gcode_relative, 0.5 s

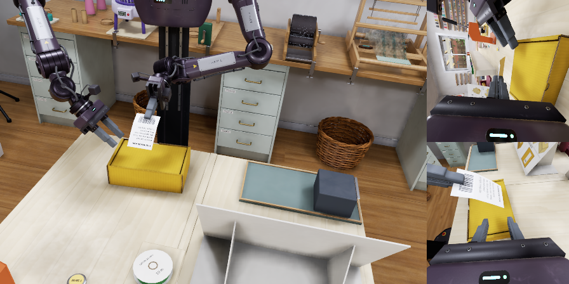R 576 -153 139, 20 72 -67, 97 -25 2, 42. L 526 -59 192, 90 -20 -38, -37 9 -93, 0. Base. Camera 1520 49 804, -81 8 -57, 5 100 8

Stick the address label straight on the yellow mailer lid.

T1 G91 G1 X0.1 Y1.0 Z0.1
T2 G91 G1 X0.3 Y1.1 Z-0.1 A0.0 B0.0 C0.0 S0.5
M100 (base) -6.0 -26.4 1.0
